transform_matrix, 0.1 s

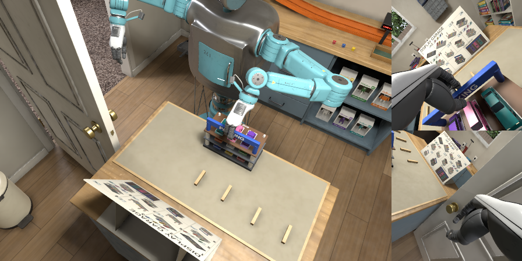R 472 -250 1111, 0 0 -100, 90 43 0, 10, tips 15 29 124, 15 65 125, 7 43 74. L 453 297 1043, 3 1 -100, -99 -13 -3, 16, tips 15 -30 124, 23 -61 126, 4 -62 125. Base. Camera 1044 565 1910, -48 -35 -81, -62 79 2
right matrix: -0.434 0.901 -0.001 0.472 0.901 0.434 -0.001 -0.250 -0.001 -0.001 -1.000 1.111; gripper: 0.010; thumb: 0.015 0.029 0.124; index: 0.015 0.065 0.125; middle: 0.007 0.043 0.074
left matrix: 0.134 -0.991 0.029 0.453 -0.991 -0.134 0.009 0.297 -0.005 -0.030 -1.000 1.043; gripper: 0.016; thumb: 0.015 -0.030 0.124; index: 0.023 -0.061 0.126; middle: 0.004 -0.062 0.125
base: 0.000 0.000 0.000

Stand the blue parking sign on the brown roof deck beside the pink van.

right matrix: -0.434 0.901 -0.001 0.473 0.901 0.434 -0.001 -0.250 -0.001 -0.001 -1.000 1.111; index: 0.016 0.064 0.125; middle: 0.006 0.043 0.074
left matrix: 0.135 -0.990 0.030 0.453 -0.991 -0.134 0.009 0.297 -0.005 -0.031 -1.000 1.048; gripper: 0.023; thumb: 0.015 -0.025 0.124; index: 0.022 -0.068 0.126; middle: 0.004 -0.067 0.125
